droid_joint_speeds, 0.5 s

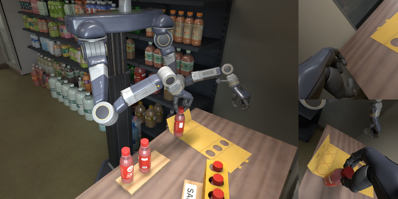R joints 15 47 -66 100 59 -79 -17, 371 84 184, -1 -1 -100, 9 100 -1, 23, tips 15 27 124, 23 63 125, 5 66 125, -10 42 56, -22 42 51. L joints 53 24 -13 84 40 -75 -48, 503 434 112, 17 -3 -99, -97 16 -17, 22, tips 16 -21 107, 17 -73 107, 6 -43 74, -10 -40 66, -22 -39 60. Torso joints 628. Base. Camera 971 -605 735, -68 55 -48, 63 78 1

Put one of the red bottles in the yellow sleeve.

[-0.89, 0.43, 0.17, -0.97, 0.67, -0.01, -1.06, 0.91, 0.000, 0.000, 0.000, 0.000, 0.000, 0.000, 0.000, 0.000, 0.000, 0.000, 0.000, 0.000, 0.000, 0.000, 0.000, 0.00, 0.00, 0.00, 0.00, 0.00, 0.00, 0.00, 0.77, 0.000, 0.000, 0.000, 0.000, 0.000, 0.000, 0.000, 0.000, 0.000, 0.000, 0.000, 0.000, 0.000, 0.000, 0.000, 0.001, 0.000, 0.000, 0.000]
